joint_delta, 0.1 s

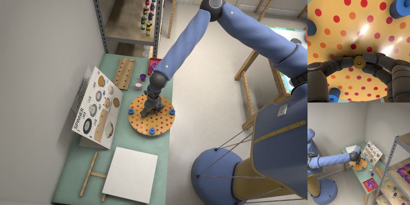R joints 105 14 -123 98 -59 10 -61, 759 11 64, 0 0 -100, -59 -81 0, 17, tips 0 -22 158, 15 18 159, -15 18 160. Torso joints 699. Base. Camera 599 550 1114, 14 -50 -85, -93 -37 6

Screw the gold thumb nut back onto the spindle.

R479512534496465486751485t500506497i500496498m500496498 T499 B500500500
